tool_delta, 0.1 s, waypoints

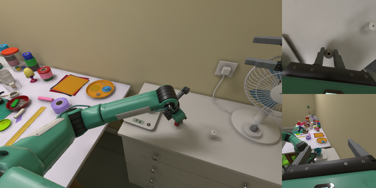R 362 217 445, -79 15 59, 55 -22 80, 110. L 178 572 443, 39 90 19, 45 0 -89, 27. Camera 624, 0 68 74, 100 0 0

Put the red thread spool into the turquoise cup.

R500500500500500500500 L516499468500500501495
